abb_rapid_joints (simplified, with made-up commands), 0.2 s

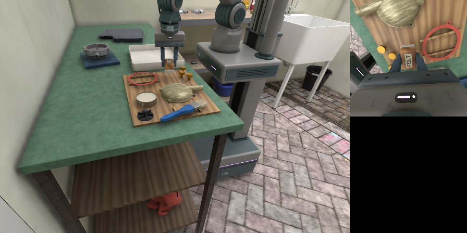R joints -16 20 14 127 -9 34 -45, 402 185 899, 1 0 -100, 99 -14 1, 37. Torso joints 495. Base. Camera 577 917 1195, -22 -77 -60, -97 25 3
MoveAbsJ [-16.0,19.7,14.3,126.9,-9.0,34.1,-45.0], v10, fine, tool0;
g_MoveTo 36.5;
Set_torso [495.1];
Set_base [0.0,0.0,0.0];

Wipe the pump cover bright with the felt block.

MoveAbsJ [-21.1,20.9,15.2,121.7,-9.1,38.3,-39.4], v300, fine, tool0;
g_MoveTo 26.6;
